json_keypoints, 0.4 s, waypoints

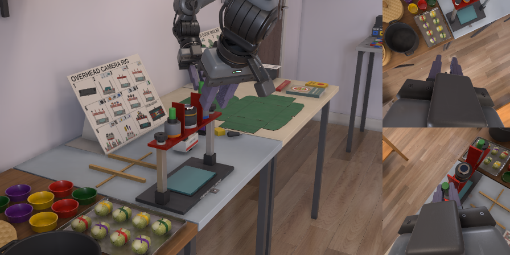R 484 -107 1073, -32 67 -67, 90 43 0, 16. L 376 422 1196, 33 -46 -83, -81 -58 0, 25. Base. Camera 266 1311 1480, 16 -92 -35, -99 -17 0
{"right": {"points": [522.0, -188.0, 1153.8, 467.3, -115.3, 1073.4, 500.3, -99.7, 1073.4]}, "left": {"points": [336.9, 477.3, 1294.8, 357.6, 409.3, 1195.5, 394.6, 435.7, 1195.5]}, "base": [0.0, 0.0, 0.000]}

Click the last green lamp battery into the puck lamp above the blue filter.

{"right": {"points": [521.9, -190.7, 1138.0, 470.9, -116.3, 1057.6, 496.5, -104.2, 1057.6]}, "left": {"points": [336.7, 477.1, 1294.7, 357.4, 409.1, 1195.4, 394.4, 435.5, 1195.4]}, "base": [0.2, -0.3, 0.000]}
